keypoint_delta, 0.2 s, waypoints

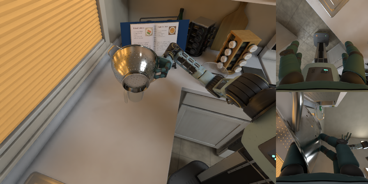R 97 446 497, -48 0 -88, 88 0 -48, 0, tips 18 -13 127, 19 0 128, -19 -1 128, -19 -14 129. L 161 270 -49, 0 100 0, -46 0 89, 112, tips 19 66 131, 19 -66 131, -19 -66 131, -19 66 131. Camera 723, 2 76 65, 100 -3 0

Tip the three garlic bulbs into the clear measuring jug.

R499508518499466503499462503t500511496i500469472m500471473r500528485 L500500500
